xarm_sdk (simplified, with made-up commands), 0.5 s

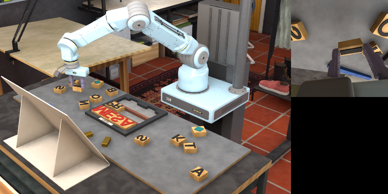R 575 -284 84, 0 -1 -100, -43 90 -1, 43. Base. Camera 1501 1130 855, -62 -64 -45, -71 70 -1
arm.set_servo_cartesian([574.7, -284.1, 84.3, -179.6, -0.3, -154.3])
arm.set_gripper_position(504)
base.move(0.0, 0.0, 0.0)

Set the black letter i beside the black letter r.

arm.set_servo_cartesian([558.2, -143.5, 84.0, -180.1, -0.5, -121.3])
arm.set_gripper_position(389)
